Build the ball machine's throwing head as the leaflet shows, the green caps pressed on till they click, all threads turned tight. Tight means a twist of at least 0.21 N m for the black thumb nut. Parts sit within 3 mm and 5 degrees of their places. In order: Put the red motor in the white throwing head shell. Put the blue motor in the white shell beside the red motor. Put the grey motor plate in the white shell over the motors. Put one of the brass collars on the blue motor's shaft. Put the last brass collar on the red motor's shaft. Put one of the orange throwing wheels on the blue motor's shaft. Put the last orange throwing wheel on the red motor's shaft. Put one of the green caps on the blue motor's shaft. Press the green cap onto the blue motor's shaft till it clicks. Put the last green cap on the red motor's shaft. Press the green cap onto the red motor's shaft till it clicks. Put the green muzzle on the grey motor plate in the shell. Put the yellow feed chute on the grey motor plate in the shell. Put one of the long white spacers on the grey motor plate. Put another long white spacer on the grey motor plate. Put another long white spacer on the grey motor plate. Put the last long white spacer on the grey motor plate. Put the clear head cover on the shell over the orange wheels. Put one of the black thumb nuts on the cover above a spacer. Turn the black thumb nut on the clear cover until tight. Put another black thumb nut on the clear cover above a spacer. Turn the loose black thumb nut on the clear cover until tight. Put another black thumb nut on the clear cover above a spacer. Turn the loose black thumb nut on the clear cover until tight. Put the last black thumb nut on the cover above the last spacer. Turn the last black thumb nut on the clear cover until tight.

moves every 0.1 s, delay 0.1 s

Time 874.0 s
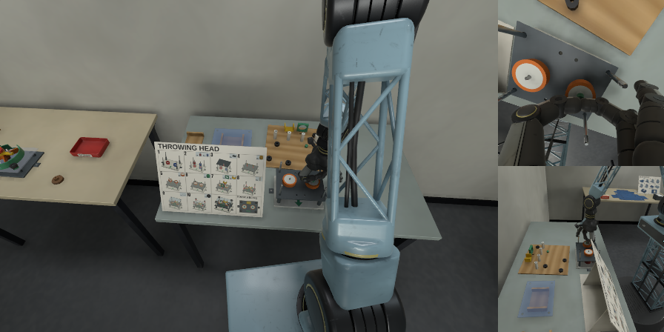C551 R573690389500600501596500527000t500490654i530600674m500506656r470600674e544519343

Ri500497501r500496502
R500518499i500497501m500469480
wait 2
R500507499t500516493i500502499m500473484r500502499
R500497499t500504499i500514493m500489495r500514492
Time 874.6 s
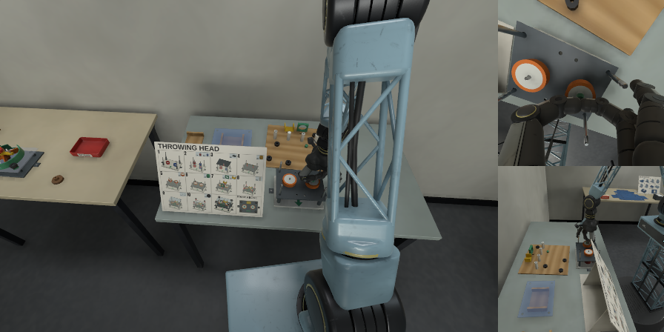C551 R573690389500600501596500527000t500490653i530595676m500506655r470595676e544519343

R500491499t500490503i500523486m500510502r500522487
R500486500t500485504i500522486m500517503
R500483502500501500500i500516489r500516489
R501483506500502500500t500491502i500511491r500511491
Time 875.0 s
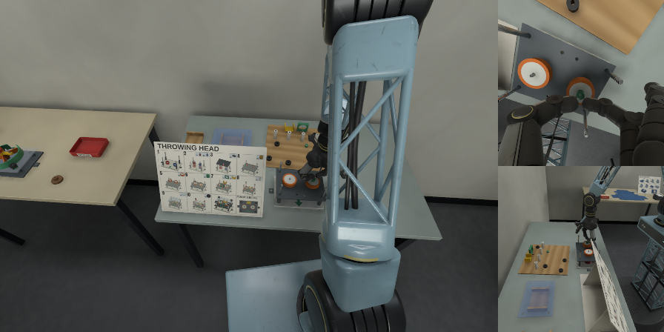C552 R572686389500600500596500527011t500481657i530616664m500516659r470615665e542517339

R502484518501504500500t500496500
R503487532502507500500
R505498548503511501500r500503497
R506509558503513501500
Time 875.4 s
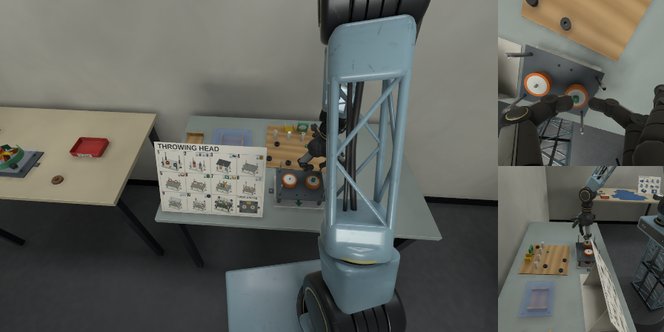C552 R574680398500600502598500519024t500475658i530624657m500522660r470623659e540516337

R507519560503514500500
R507525560504514500500
R506528558505513500500e495538540
R507529558505513500500
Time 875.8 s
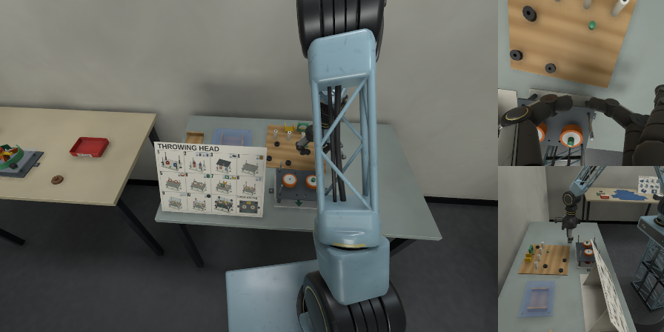C552 R577688423500600506600500499025t500475658i530625657m500522660r470622659e538528352

R506529558505513499500
R506528556505513499500
R505526548505511499500
R504522538504509500500
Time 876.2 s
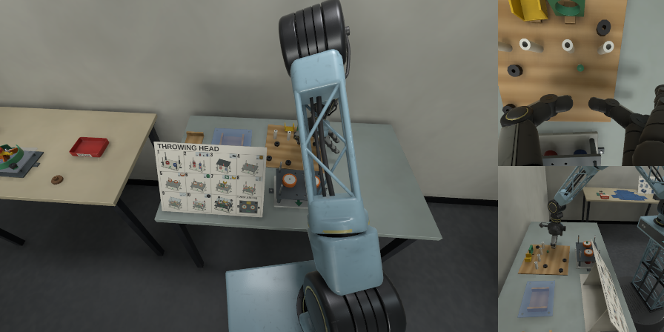C552 R579699447503599511598500481025t500475658i530625657m500522660r470622659e536546368

R503518525503506500500
R502515516503504499500
R501511507502502499500
R500507502
